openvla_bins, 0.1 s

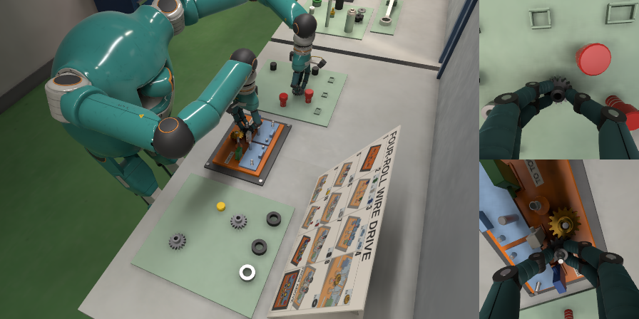R 25 -107 1061, 6 65 76, -71 -51 49, 13, tips 0 -15 145, 12 14 146, -12 15 146. L 215 -265 1210, 6 64 76, -51 68 -53, 15, tips 0 17 145, 12 -15 146, -12 -16 146. Base. Camera 786, -6 -65 -76

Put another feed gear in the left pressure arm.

128 123 122 128 128 128 27 128 128 128 128 128 128 128 128 128 128 128 128 128 128 128 34 128 128 128 128 128 128 128 128 128 128 128 128
